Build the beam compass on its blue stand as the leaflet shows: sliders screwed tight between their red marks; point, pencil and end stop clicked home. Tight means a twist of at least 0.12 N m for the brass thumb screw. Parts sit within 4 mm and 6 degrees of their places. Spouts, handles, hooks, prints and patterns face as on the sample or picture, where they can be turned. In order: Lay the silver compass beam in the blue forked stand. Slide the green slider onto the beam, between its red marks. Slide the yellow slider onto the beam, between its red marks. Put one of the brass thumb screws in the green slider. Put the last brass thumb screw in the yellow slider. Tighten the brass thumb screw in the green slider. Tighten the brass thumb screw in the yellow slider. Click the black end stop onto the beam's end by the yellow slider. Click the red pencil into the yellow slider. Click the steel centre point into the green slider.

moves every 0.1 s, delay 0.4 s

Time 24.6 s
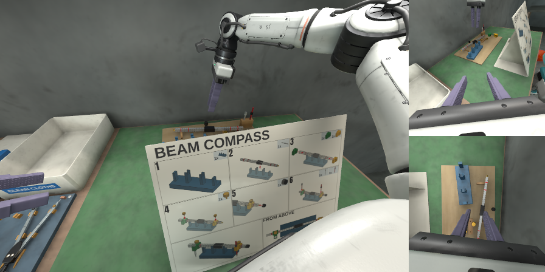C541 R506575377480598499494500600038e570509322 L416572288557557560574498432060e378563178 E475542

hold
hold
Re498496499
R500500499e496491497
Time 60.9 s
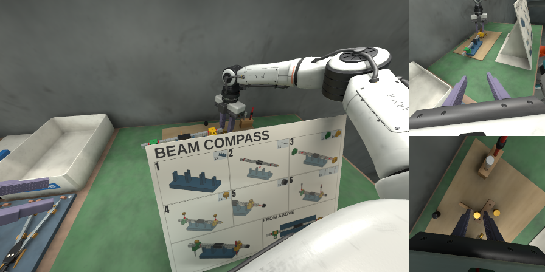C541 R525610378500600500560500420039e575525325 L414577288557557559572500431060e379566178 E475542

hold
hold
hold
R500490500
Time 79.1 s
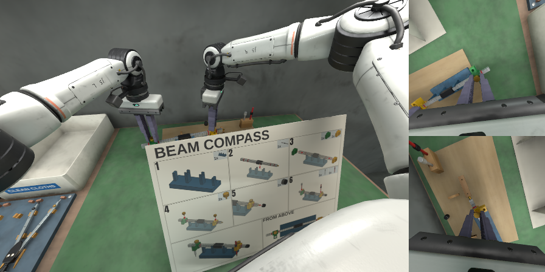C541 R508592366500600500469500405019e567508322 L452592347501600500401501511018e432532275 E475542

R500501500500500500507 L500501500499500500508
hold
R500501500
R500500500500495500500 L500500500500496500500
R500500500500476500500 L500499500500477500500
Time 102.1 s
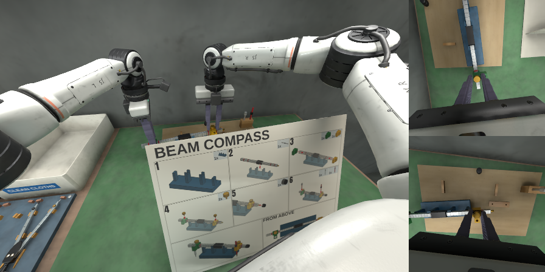C541 R509593366500600500598500522025e570518324 L451593347500600500541500409026e432531275 E475542

R500500500499444500500e499501500 L500500500500445500500
R499499500500444500500 L500500500500445500500
R500499500500445500500 L500500500500445500500
R500500500500445500500 L500499500500445500500
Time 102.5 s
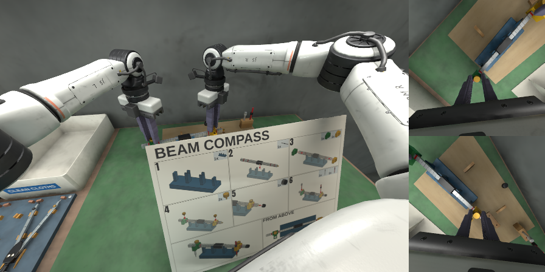C541 R509593366500600500550500587025e571520325 L451593347500600500595500469026e432531275 E475542

R500500501500445500500 L500500500500444500500e500503501
R500501500500445500500 L500500500500444500500
R500500500500445500500 L500501500500445500500
R500500500499444500500e500501500 L500500500500445500500
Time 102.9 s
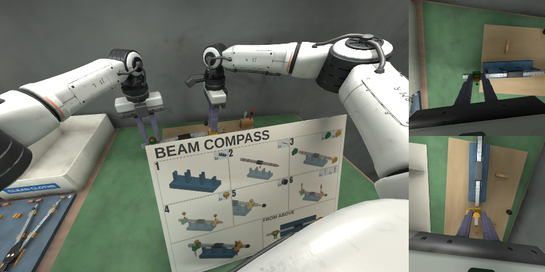C541 R509593366501600500469500595025e571521325 L452593347500600500587500549026e432531275 E475542

R500500500499457500500 L500500500499457500500
R500500500500479500500 L500500500499479500500
hold
hold
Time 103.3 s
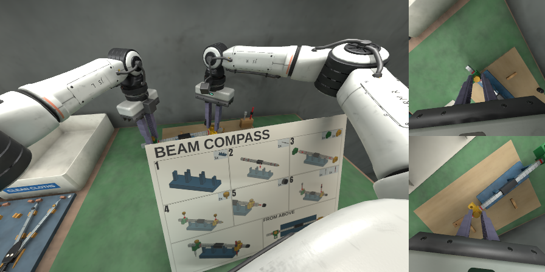C541 R509592366500600500409500541025e572523325 L451592347500600500522500598026e432531275 E475542

R500500500500501500474 L500500500500500500474
L500500500
hold
hold
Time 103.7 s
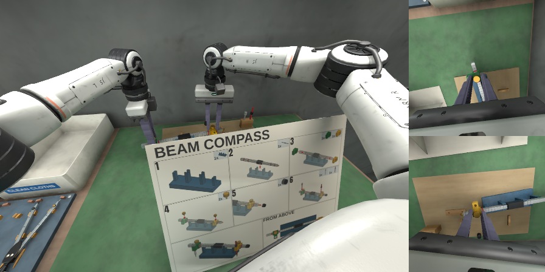C541 R509593366500600500400500502025e572523325 L452592347501600500482501598026e432532275 E475542

hold
hold
R500500500500512500500 L500500500500513500500
R500500500500534500500 L500500500500535500500
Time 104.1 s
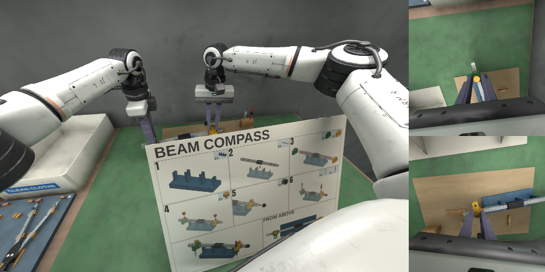C541 R509593366500600500400500503019e572523325 L452592347501600500482501598024e433531275 E475542

R500500500500549500500 L500500500500549500500
R500500500500554500500 L500500500500554500500
R499500500500555500500e499494499 L500500500501555500500
R499500500500555499500 L500500500501555500500
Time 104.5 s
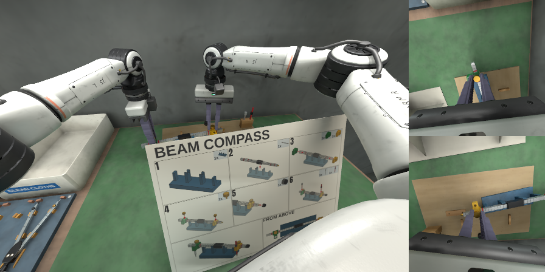C541 R509593366500600500401500510018e572523325 L452592347501600500490501599018e433531275 E475542

R499500500501554499500 L500500500500554499500
R499500500501554499500 L500500501500554499500
R499500500500555500500 L500500501500555499500
R499500500500555500500e499495499 L500500501500555499500
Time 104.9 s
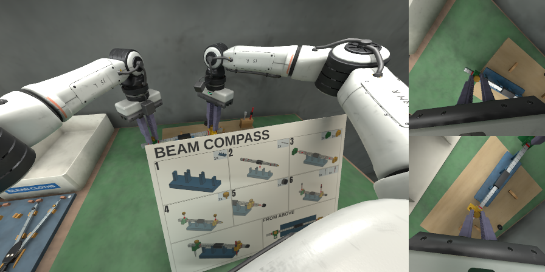C541 R509593366500600499436500577018e572522325 L451593347500600500563501578018e432531275 E475542

R499500501500554500500 L501500501500555499500
R499500501501555500500 L501500500501555499500
R499500501501555500500 L501500500501555499500
R499500501501555500500e498494499 L501500501500555499500
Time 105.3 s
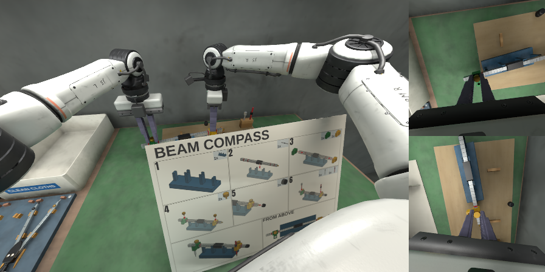C541 R509593366500600500513500599018e571521325 L451593347500600499600500507018e433532275 E475542

R499500501500555500500 L501500501500555500500
R500500501500555500500 L501500500500556500500
R500500501501555500500e498491498 L501500500500556500500
R500500501501556500500 L501500500500555500500
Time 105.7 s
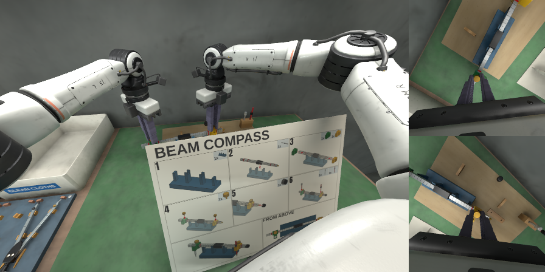C541 R509593366500600499582500558018e571519325 L451593347500600500573501432018e432532275 E475542

R499500501500556500500 L501500499499556500500
R499500501500555500500 L500500499499556500500
R499500501500555499500 L501500499499556500500
R500500501500556499500 L501500499500556500500
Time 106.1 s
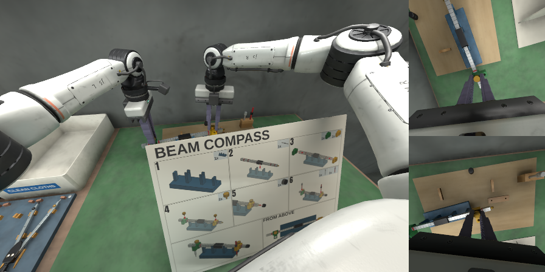C541 R509593366500600500598500480018e570516324 L451593347500600501500501400018e431532275 E475542

R500500501501556500500 L501500499500557500500
R500500501501556500500e497491497 L501500499500557500500
R500500501500546500500 L500500499500546500500
R499500502500527500500 L500500500500527500500
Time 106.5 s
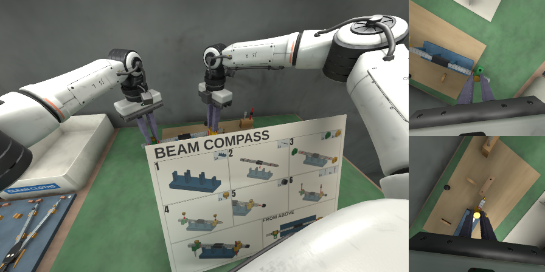C541 R509593366500600499552499415018e569514323 L451593348500600500427500431018e432532275 E475542

R499500502500513500500 L501500500500511500500
L501500500500504500500
hold
hold
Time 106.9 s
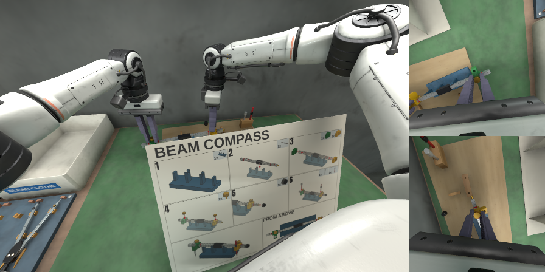C541 R509593366500600500479500402018e568511323 L451593347500600500400500502019e431532275 E475542

R500500501501500500510 L501500501500501500510
R500500501501500500508 L501500501500501500508
L501500500500500500500
hold
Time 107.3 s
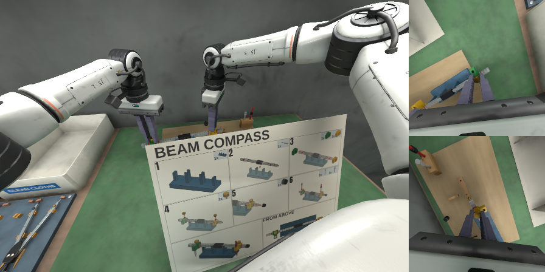C541 R509593366500600499468499405018e567510322 L451593347500600500401500512018e431532275 E475542

hold
hold
hold
hold
